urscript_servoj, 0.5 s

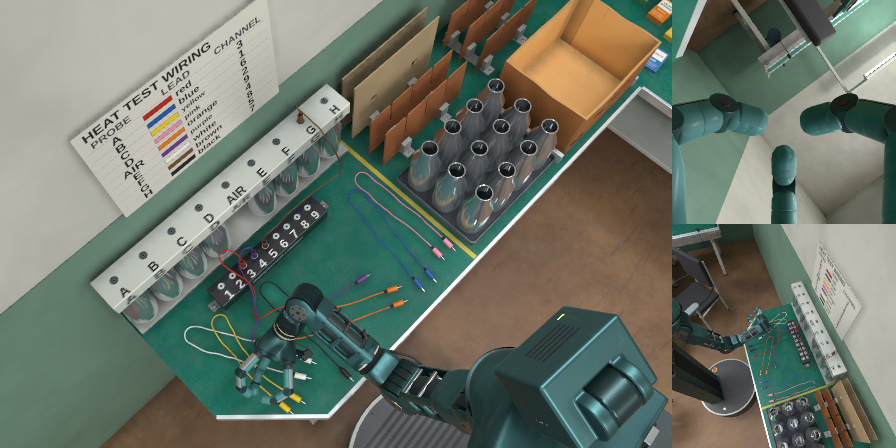R joints -2 15 93 37 -98 -107, 436 215 114, -24 92 -30, -43 17 89, 26, tips 0 -21 136, 19 11 137, -19 11 137. Torso joints 646. Base. Camera 190 252 1505, 24 -30 -92, -77 -64 1
servoj([-0.0382, 0.2587, 1.6211, 0.6393, -1.7055, -1.8655])
rq_move(209)
set_thumb([0.000, -0.021, 0.136])
set_index([0.019, 0.011, 0.137])
set_middle([-0.019, 0.011, 0.137])
set_torso([0.646])
set_base([0.000, 0.000, 0.0000])

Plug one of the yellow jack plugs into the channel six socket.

servoj([-0.1778, 0.3868, 1.5478, 0.3189, -1.8401, -2.4344])
set_thumb([0.000, -0.022, 0.136])
set_index([0.019, 0.011, 0.136])
set_middle([-0.019, 0.011, 0.136])
set_base([0.000, 0.000, 0.0003])
